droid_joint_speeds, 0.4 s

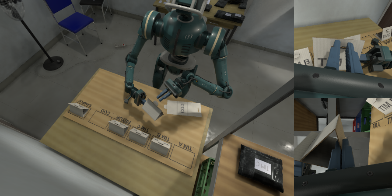R joints 19 22 -28 93 106 -40 1, 515 -14 193, 40 92 0, 23 -10 -97, 1. L joints 36 34 -47 131 15 -61 37, 484 39 296, 80 -51 -31, -54 -84 -3, 12. Torso joints 453. Base. Camera 929 168 1050, -47 -22 -85, -42 91 0

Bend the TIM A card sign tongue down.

[-0.02, -0.03, 0.00, 0.00, -0.05, 0.08, -0.05, 1.00, -0.16, -0.12, 0.02, 0.01, -0.39, -0.05, 0.19, 0.89, 0.000, 0.000, 0.000, 0.000]
